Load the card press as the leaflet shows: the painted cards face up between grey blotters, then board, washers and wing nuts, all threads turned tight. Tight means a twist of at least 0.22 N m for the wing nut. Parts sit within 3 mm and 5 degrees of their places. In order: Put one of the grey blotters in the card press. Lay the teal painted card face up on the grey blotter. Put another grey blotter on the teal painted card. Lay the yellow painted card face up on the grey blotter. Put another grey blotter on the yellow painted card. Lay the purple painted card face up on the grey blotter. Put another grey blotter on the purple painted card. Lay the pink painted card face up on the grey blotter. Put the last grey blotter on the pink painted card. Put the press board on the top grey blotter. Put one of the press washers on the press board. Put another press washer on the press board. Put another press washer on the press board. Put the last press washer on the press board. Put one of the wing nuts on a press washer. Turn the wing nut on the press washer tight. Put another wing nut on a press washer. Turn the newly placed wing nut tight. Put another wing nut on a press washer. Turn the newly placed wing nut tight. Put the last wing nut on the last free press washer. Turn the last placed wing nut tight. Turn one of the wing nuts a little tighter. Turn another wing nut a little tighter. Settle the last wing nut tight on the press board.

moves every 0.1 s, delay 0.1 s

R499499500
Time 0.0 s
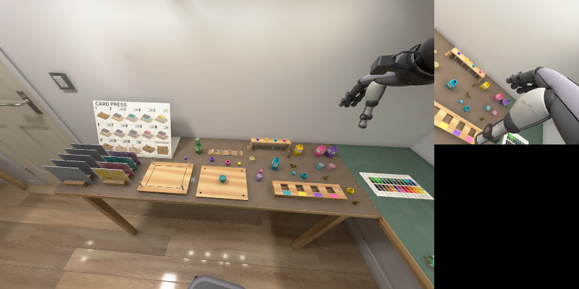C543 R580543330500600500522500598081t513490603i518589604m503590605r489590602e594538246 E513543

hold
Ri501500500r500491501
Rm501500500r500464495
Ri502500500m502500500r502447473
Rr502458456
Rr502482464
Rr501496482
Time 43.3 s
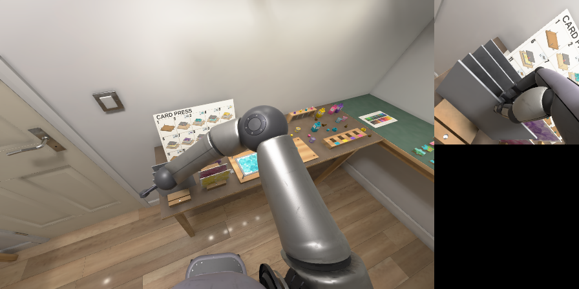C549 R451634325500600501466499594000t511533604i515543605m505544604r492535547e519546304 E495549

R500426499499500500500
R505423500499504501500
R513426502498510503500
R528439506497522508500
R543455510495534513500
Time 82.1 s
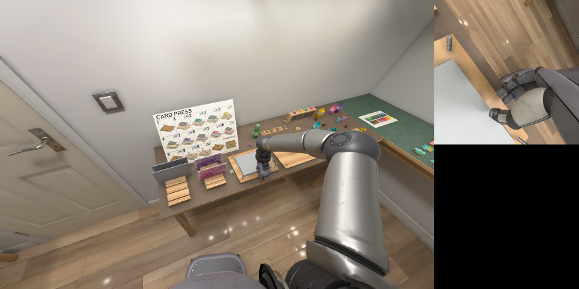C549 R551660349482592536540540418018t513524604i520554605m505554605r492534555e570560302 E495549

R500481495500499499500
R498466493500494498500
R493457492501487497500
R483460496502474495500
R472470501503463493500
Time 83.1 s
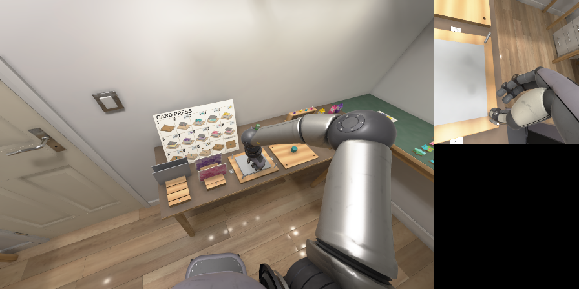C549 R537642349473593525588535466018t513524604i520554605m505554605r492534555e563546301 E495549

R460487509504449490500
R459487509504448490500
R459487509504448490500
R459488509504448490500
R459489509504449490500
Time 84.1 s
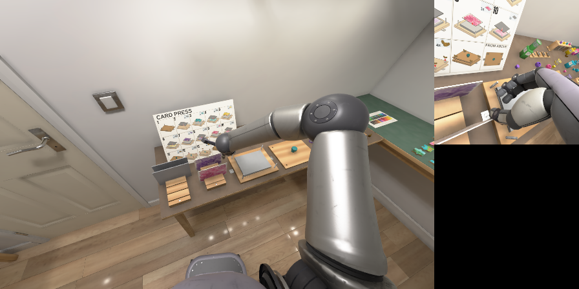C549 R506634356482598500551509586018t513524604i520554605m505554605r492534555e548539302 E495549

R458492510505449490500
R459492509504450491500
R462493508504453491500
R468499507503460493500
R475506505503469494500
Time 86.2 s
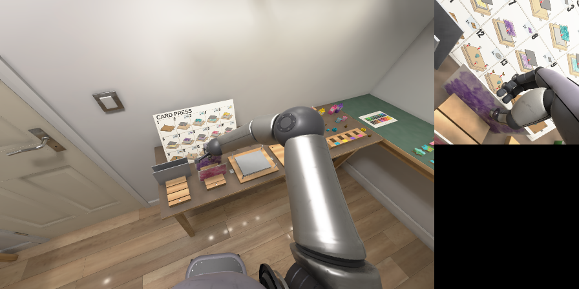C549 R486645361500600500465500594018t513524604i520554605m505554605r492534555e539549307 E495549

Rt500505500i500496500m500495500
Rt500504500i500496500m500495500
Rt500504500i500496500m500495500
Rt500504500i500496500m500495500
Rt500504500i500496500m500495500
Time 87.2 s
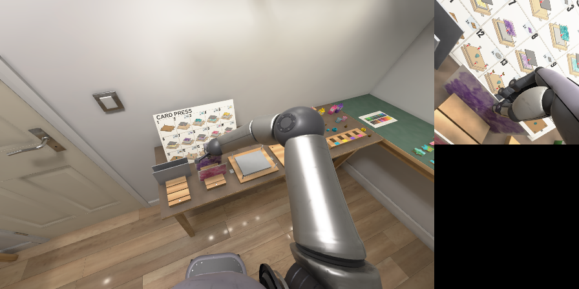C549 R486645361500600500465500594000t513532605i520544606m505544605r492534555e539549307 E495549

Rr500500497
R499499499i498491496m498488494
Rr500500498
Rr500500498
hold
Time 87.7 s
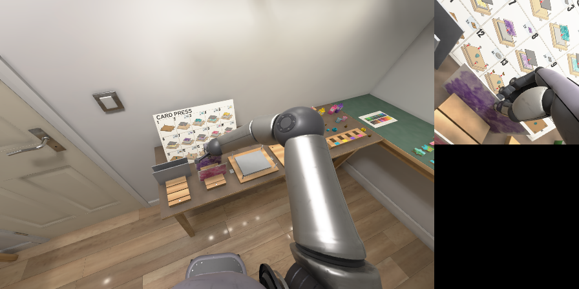C549 R486645361500600500465500594000t513535604i520544605m504543605r492534552e539549307 E495549

Rr500500498
hold
R500498499
R500490499r500501498
R500479499
R499461499e501471487
R499445499e502462481
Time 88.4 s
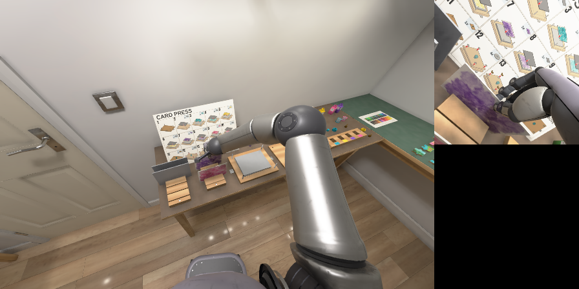C549 R486643361500600500465500594000t512534604i520543604m503543605r492534548e539547307 E495549

R500432498500502500500r499501499e507457476
R504427497500505501500
R514436494498517505500
R525450491496529510500
R535468488494540515500
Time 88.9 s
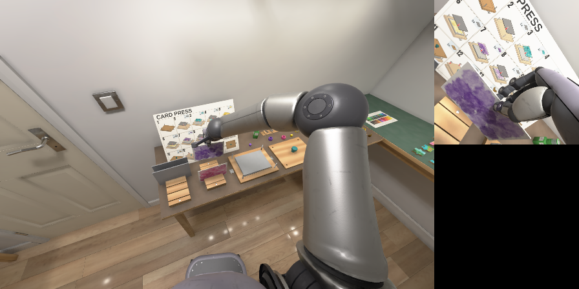C549 R488619361498600500470500596000t513534604i520544605m503542605r491536547e542532298 E495549

R540481486494546517500
R543489485494549518500
R544493485494550518500e517484480
R544494485494551519500e518486481
R544495485493551519500e518489482
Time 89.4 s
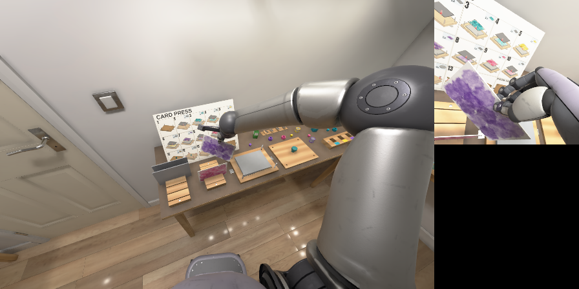C549 R502610356476597499527507596000t513534604i520544605m503542605r491536547e550524290 E495549

R543497486493551519500t502521490r500501500
R542501488493551518500
R540506492493551518500
R538510495493551518500
R536516499493551518500
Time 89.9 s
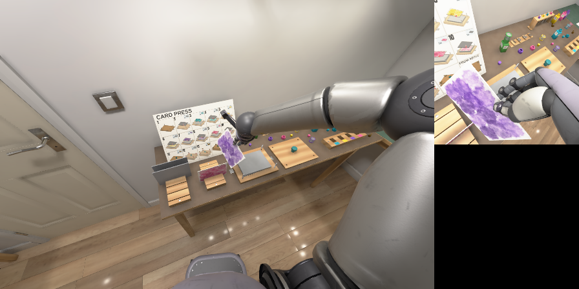C549 R518610352456589515577529557000t513534604i520544605m503542605r491536547e557521284 E495549

R535521503493551518500
R533525507494551518500
R531528510494551518500
R530530511494551518500e509521516
R530531511493550518500e510523516
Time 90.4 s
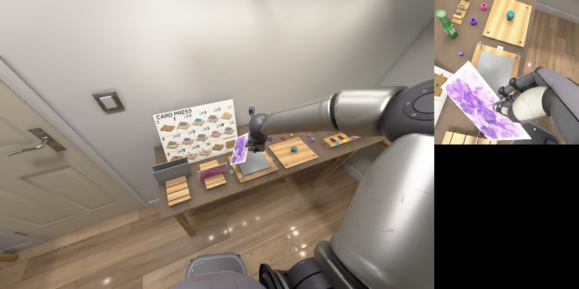C549 R532617355453579539585553495000t513534604i520544605m503542605r491536547e562526287 E495549

R530531511494550519500e512525515
R529531511494550518500e513527514
R527530511494546517500e513527513
R523528509495540515500
R515527507497528510500t501521490i497490495m501489493
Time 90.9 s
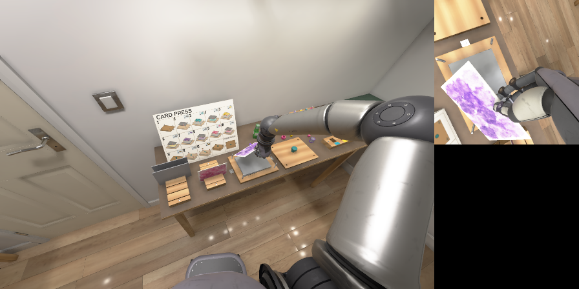C549 R544629360468574560547567443000t513534604i520544605m503542605r491536547e567535293 E495549

R508525503
R503518501
R500510499500502501500m498491495
hold
R499500499
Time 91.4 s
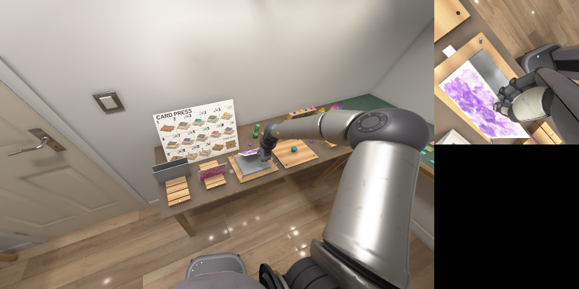C549 R548639362477573564525568432000t513534604i520543604m506542605r491536547e568542296 E495549

Rm500489493
hold
R499500499
R500506498500499498500i498491496m499490494
R500512498500497497500
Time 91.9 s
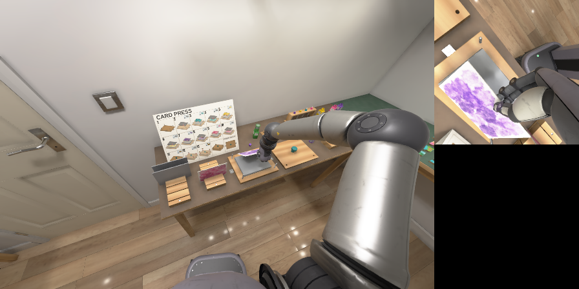C549 R548639362477573564525569432000t512534604i520543604m506543605r491536547e568543296 E495549

R500517497500496496500
R500518498500496497500m501488493
R500515498500497498500
R500512498t501516493i498493497m501490494
R499507499500499499500t500506498i499498499m499497498
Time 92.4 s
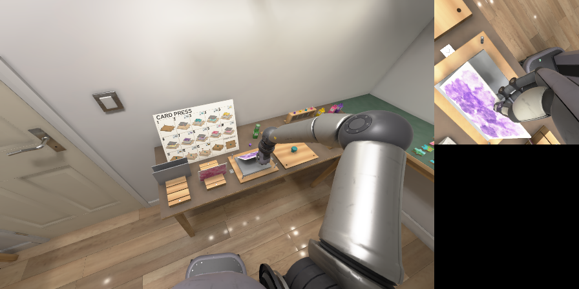C549 R549645361477574563530567432000t512535604i520544605m504543605r491536547e567545299 E495549

R499503499t500499500i500501500m497500500
Rt499498500i500502500m497502500
Rt499497500i500503500m499503500
Rt500497500i500504500m499504500
Rt500493500i500508500m500509500r500499504
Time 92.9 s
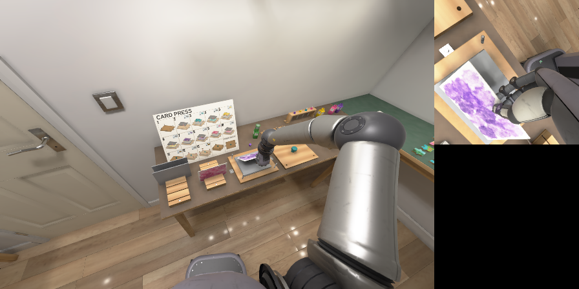C549 R549647361477574563531567433001t512532604i520546605m503545605r491536547e566546299 E495549

Rm501508500r501497505
Rm502506500r501498505
Ri500502501m502503500r500499504
R499499499501500500500r500500504
R500498498505501502500
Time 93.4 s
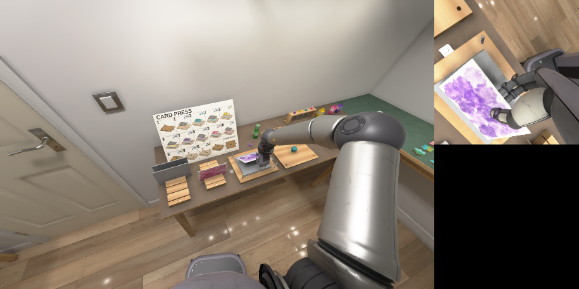C549 R549647361477574563531567433017t512525604i520554605m504554605r492534552e566546299 E495549

R501498496508502504500m501500500
R502500494507503505500
R502504492504503504500
R502510491501503503500
R503516490498503502500
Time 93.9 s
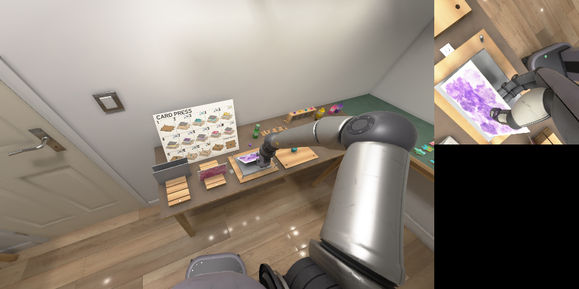C549 R549647360475569568527573437017t512525604i520555606m505555605r492534555e568545298 E495549

R503520489493502499500
R503522491489502497500
R501522494484501494500
R500521497480501493500
R499517499477500492500
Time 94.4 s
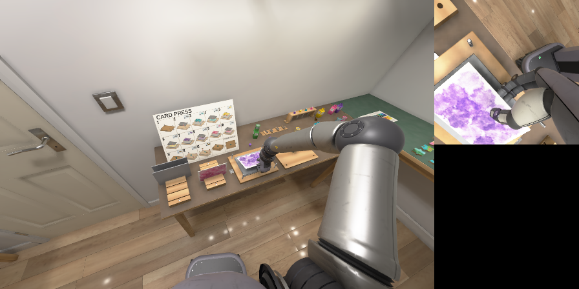C549 R551654357478575563525566429017t512525604i520555606m505555605r492534555e568550300 E495549

R498513500477500492500
R498508499480500493500
R499504496485500495500
R501500491
R503497487
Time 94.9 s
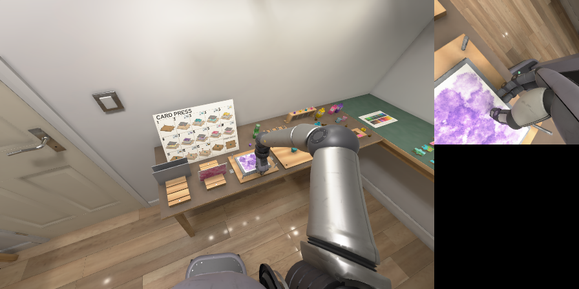C549 R551660356487591539531541414017t512525604i520555606m505555605r492534555e561560306 E495549

R504495485e503488496
R504495486e504488496
R503496490
R501497494
hold
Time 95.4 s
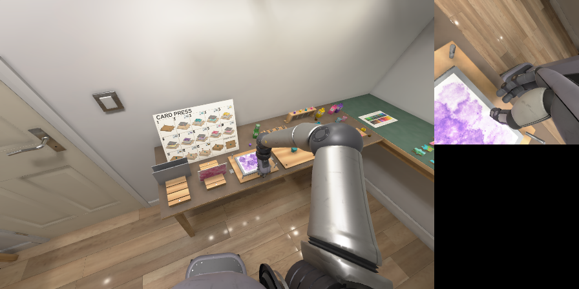C549 R552659351487592536531538413017t512525604i520554606m505555605r492534555e562557305 E495549

hold
hold
R500490497
R500479495500499500500
R494465492500493499500
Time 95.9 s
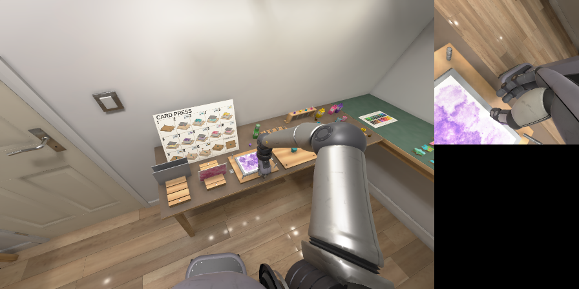C549 R553658350487592536531538413017t512525604i520554606m505555605r492534555e562557305 E495549

R485456489501486497500
R468459490502473495500
R453467492502461492500
R442476494503452491500
R437480495503448490500e453476501
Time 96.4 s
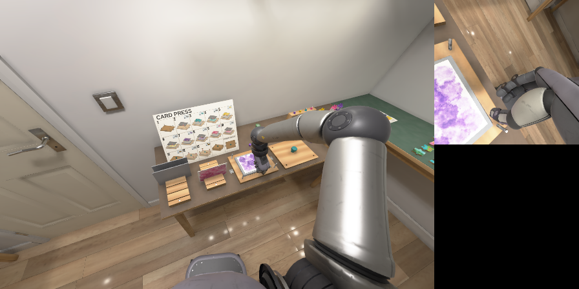C549 R543644347482593533557537427017t512525604i520554606m505555605r492534555e560544301 E495549

R435482495503447490500
R435483495503446490500
R434483495503446490500
R434483495503446490500
R433484496504447490500
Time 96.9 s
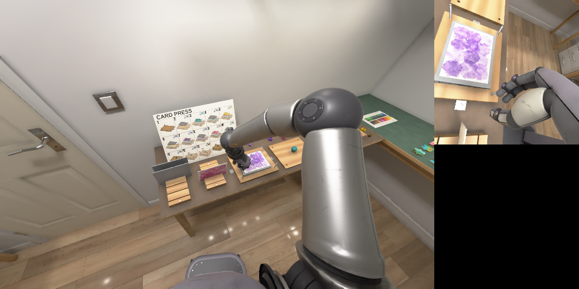C549 R519637345475594521595528485017t512525604i520554606m505555605r492534555e542536301 E495549

R433485496504447491500e459489491
R433486496504447491500
R433487496503447490500
R433489496503446490500
R432490497503446490500
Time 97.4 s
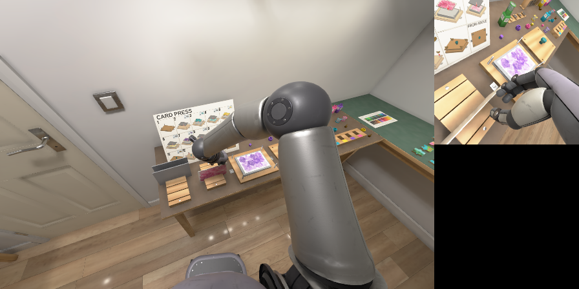C549 R493632344477597508583515553017t512525604i520554606m505555605r492534555e527532298 E495549

R432491497503446491500
R431492497504447491500
R432492497504447491500
R432492497504447491500e478508497
R434492497503448491500
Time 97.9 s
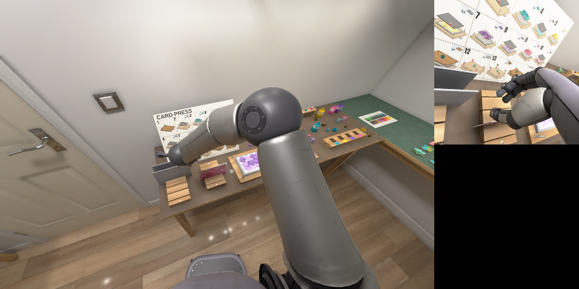C549 R467629342488599499529504596017t512525604i520554606m505555605r492534555e517533296 E495549

R437493496503450491500e486516504
R447499497503458492500e493521510
R459506497503467494500e495524512
R475514498502479497500e498524513
R487518499e501524513
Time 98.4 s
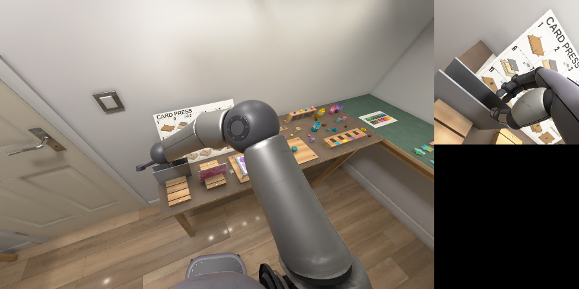C549 R446628341500600499471501596017t512525604i520554606m505555605r492534555e512540298 E495549

R495515499
hold
R500504499
hold
hold
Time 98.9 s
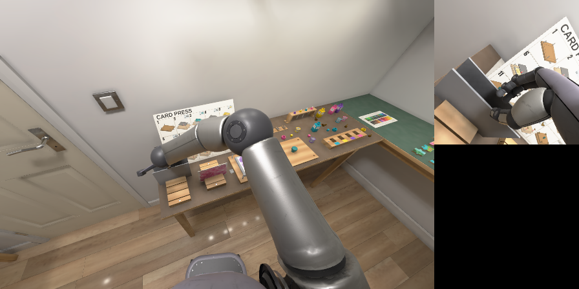C549 R444633341500600500465500594017t512525604i520554606m505555605r492534555e512546301 E495549

hold
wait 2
R501507501
R501515502
R501521502
R501522501e498517506
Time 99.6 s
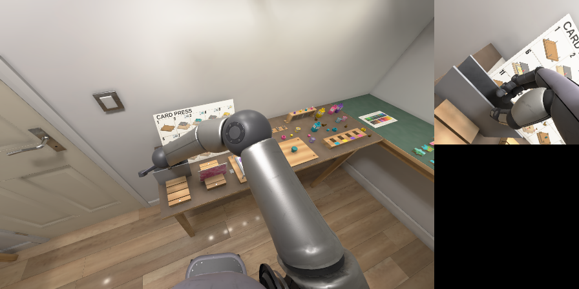C549 R444636342500600500465500594017t512525604i520554606m505555605r492534555e512547302 E495549

R501515500e499513505
R500509499e501509504
R500503499e501504502
Rt500504500i500495500m500496500
Ri500494500m500495500
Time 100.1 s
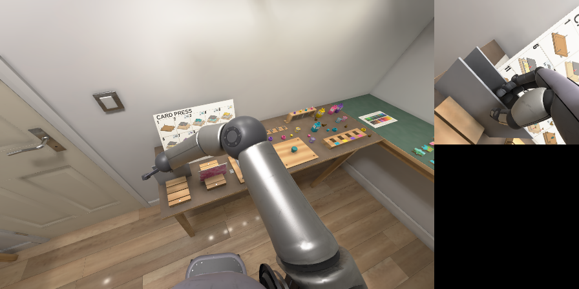C549 R445641342500600500465500594017t512525604i520554606m505555605r492534555e511551303 E495549

Rt500504500i500494500m500495500
Rt500504500i499493500m500495500
Rt500504500i500493500m500495500
Rt500504500i500494499m500495500
Rt500504500m500495500
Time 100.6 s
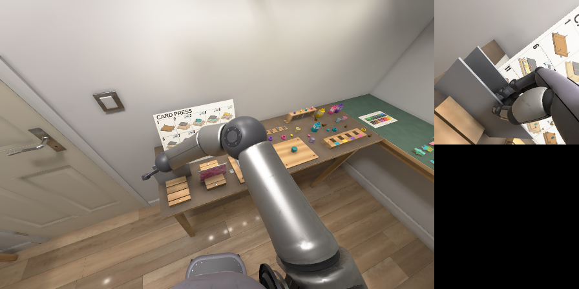C549 R445641342500600500465500594002t512531604i520545606m505546605r492534555e511552303 E495549

Rt501505498i499496498m500498498
Rt502513495i497492497m499496497r500500498
Rt503521490i496489495m499492495
Rt503521490i496488495r500500497
R500499499i497487495
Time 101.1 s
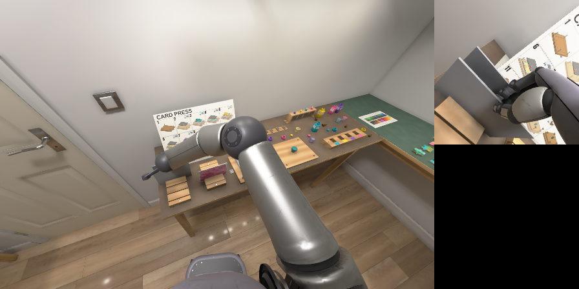C549 R445641342500600500465500594000t512533604i519543606m505544604r492534553e511552303 E495549

Ri497487494m499492495r500500498
Rr500500498
Rt502520491r500500498
hold
R500495499i501487494m500493496r500500498
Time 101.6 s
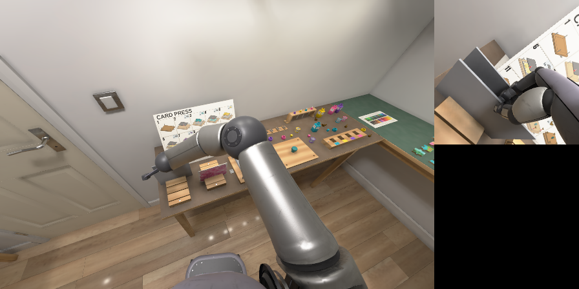C549 R445641342500600500465500594000t511533604i515543605m505543604r492534550e511552303 E495549

R500486499
R500472499
R500455499r500501499
R500441499500501499500
R499431499
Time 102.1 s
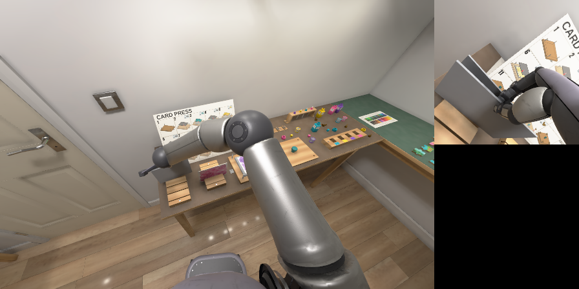C549 R445632342500600500465500594000t511533604i516543605m506544604r492535548e513548302 E495549

R504429499499504501500t503520491i500487495m498492496r500501499
R513430500498510504500
R528440502497521508500
R544457503496532512500
R555472504495541515500i499489495
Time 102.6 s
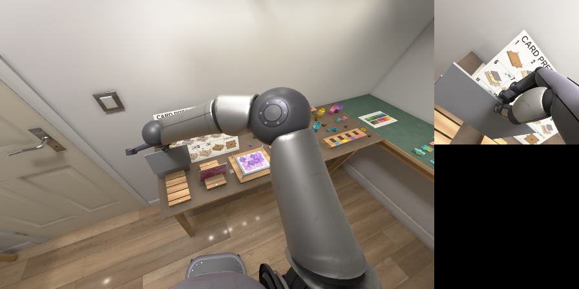C549 R449607342495600498478501598000t511533604i518542606m505544604r492536547e522534298 E495549

R562482504494546517500
R564486504494549517500
R564488504494549517500i497493497m499490495
R564489504494549517500
R564490504494549518500
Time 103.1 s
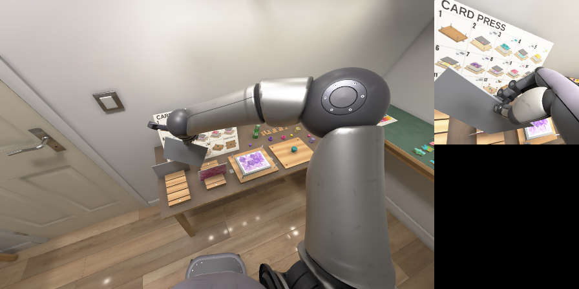C549 R472599344472596501537510592000t511533604i521541605m506545605r492536547e537526294 E495549

R564493504493549518500
R563498505493549518500
R562505506493549517500e534501490
R560512508494549517500e531504492
R559519509494549517500e529508495
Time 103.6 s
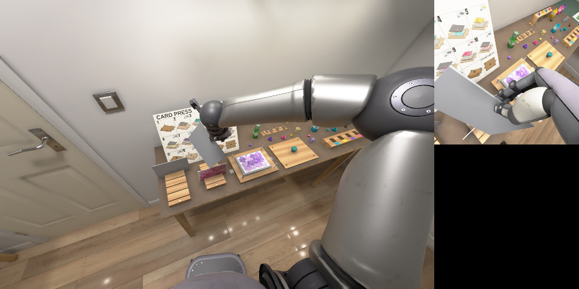C549 R496598347455588517580532550000t511533604i521542605m507545605r492536547e553524289 E495549

R559526510494549517500t505520491i497492497m498489494e529513499
R559533511494549518500e528517502
R558537512494549518500
R557540513494549518500
R556541513493549517500
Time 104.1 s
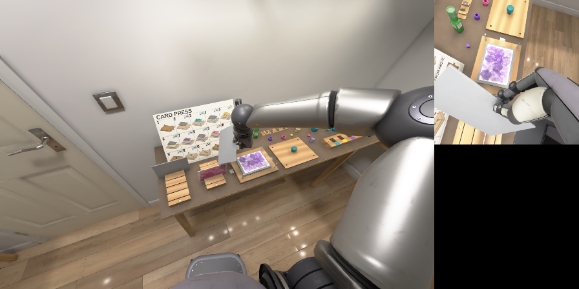C549 R519609353453578541583554490000t512533604i521542606m508545605r492536547e564529289 E495549

R556541513493549517500i497491496m496488493
R556540514494549517500
R552539513495546516500
R547537511495541514500
R535534508496531511500
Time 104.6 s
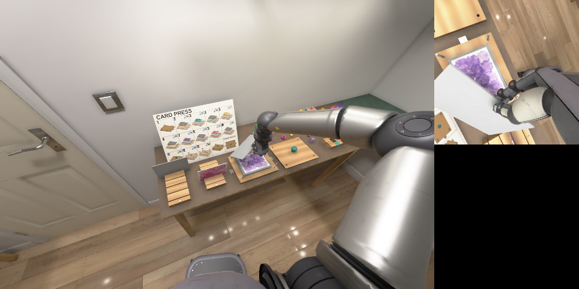C549 R541625359469574560545567441000t512533604i522542605m508544605r492536547e574539291 E495549

R522530505498519507500
R510523502
R503513500500504501500
R500506499500501500500
hold
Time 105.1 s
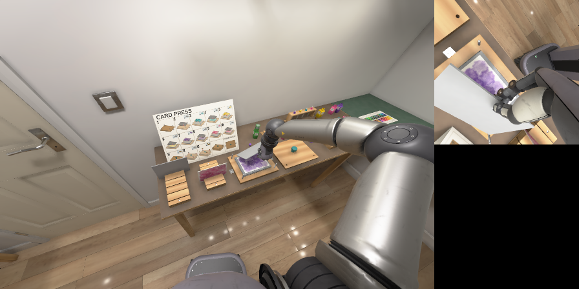C549 R549635361477573564525568431000t512533604i522542605m508544605r492536547e577547292 E495549

Rt505520491i496492497
hold
hold
R499505498497503503500i497490496
R500511496494505506500
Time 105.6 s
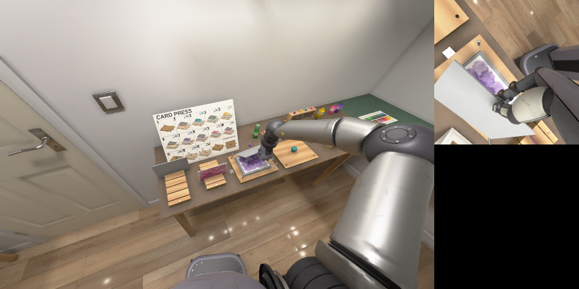C549 R549635361477573564525568431000t513533604i520543606m507544604r492536547e577547293 E495549

R501517494492507509500
R502519493491508509500
R502517495493506507500
R500513496t503516494i497494498m497491495
Rt501506498i499498499m499497498
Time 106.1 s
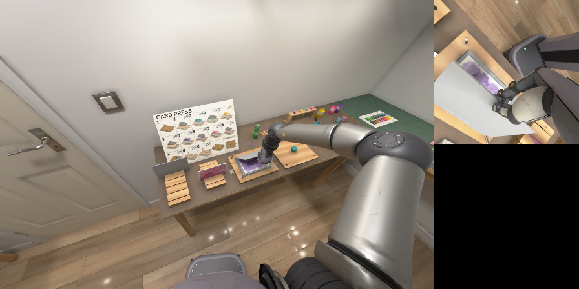C549 R549642359475577559512563423000t513533604i522542606m507544604r492536547e579553294 E495549

Rt500499500i500501500m501501500
Rt500498500i500502501m501502500
Rt501498500i501506502m501503500
Rt501497500i501507502m500504500
Rt500492500i500512500m499508500r500499504
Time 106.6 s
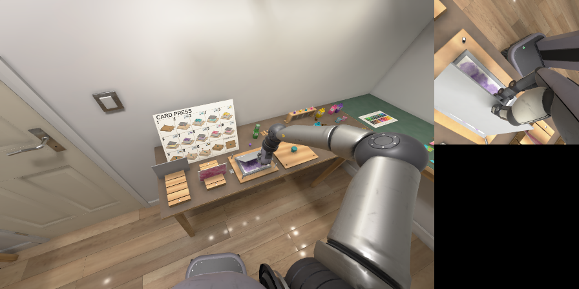C549 R549643359474577558511562422004t513530604i522546607m508547605r492536547e579554294 E495549

Rt499494500i499509499
Rt499497500m498505500r500499505
Ri499502499r500499504
R499499499501500500500r500499504
R500499498506498499500
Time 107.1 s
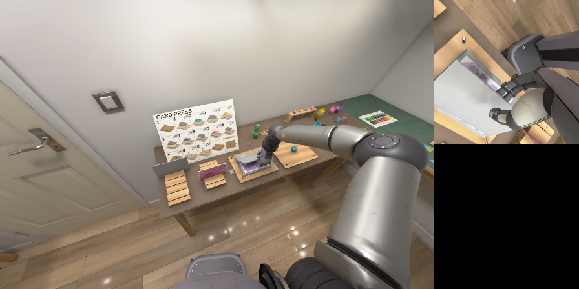C549 R549643359474577558511562422019t513524604i521555606m506555605r492534553e579554294 E495549

R500499496511496499500
R500502493512494497500
R500506490509493495500
R501513488505492493500
R502520486502493491500
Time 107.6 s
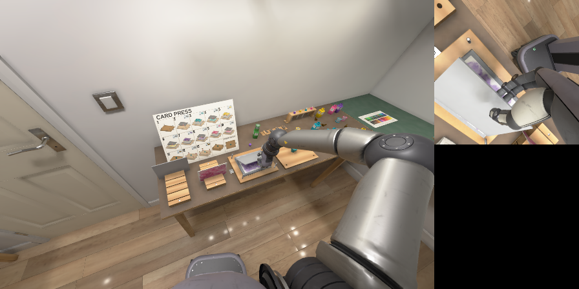C549 R549644357473571565518570431018t512524604i520555605m506555605r492534555e581552292 E495549

R502525487497494492500
R503527489491497492500
R502527493485499492500
R501525496481500491500
R499521499478500491500
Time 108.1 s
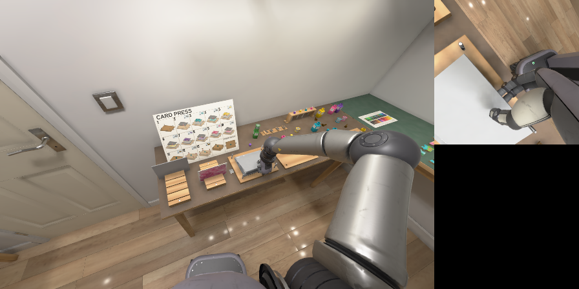C549 R551654353478579557530561427018t512524604i520555605m506555605r492534555e577554296 E495549

R498516499477500491500
R499510497480500493500
R499506494485499495500
R498503494491494497500
R497502495496489498500
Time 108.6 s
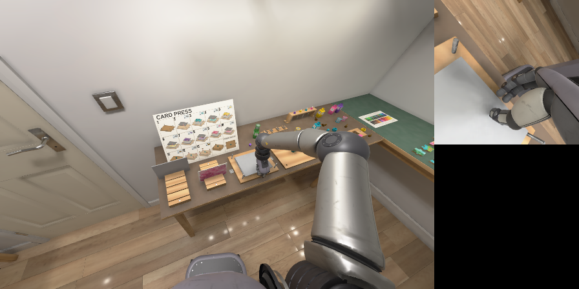C549 R552660351486593534535537414018t512524604i520555606m506555605r492534555e567562304 E495549

R495501501499490499500
R494500505500493499500
R495500508
R496499508
R497499505
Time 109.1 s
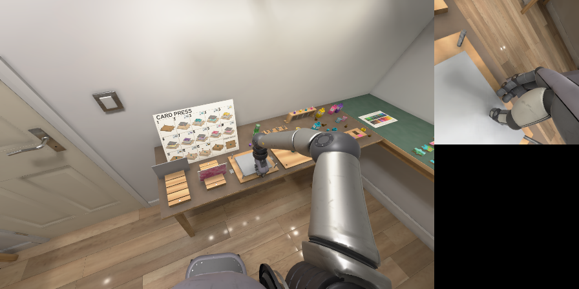C549 R550661352484594530544534417018t512524604i520555606m506555605r492534555e565564305 E495549

R498498502
R501497496
R503495490
R505494486
R504493485
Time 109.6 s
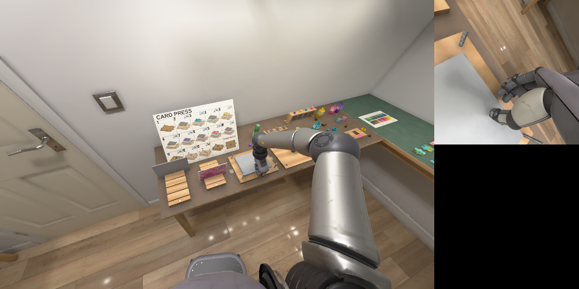C549 R550660352484594530544534417018t512524604i520555606m506555605r492534555e564564305 E495549

R503495488
hold
hold
hold
hold
R500490498
